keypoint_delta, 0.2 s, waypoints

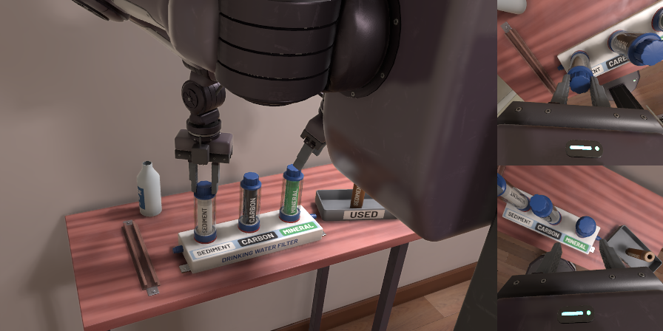R 147 469 886, -28 91 29, 60 -7 79, 63. L -74 524 840, 0 100 0, 99 0 -13, 32. Base. Camera 696, 2 49 87, 100 -4 0

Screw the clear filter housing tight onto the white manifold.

R500500500 L499500500466500496536500504 B500500500
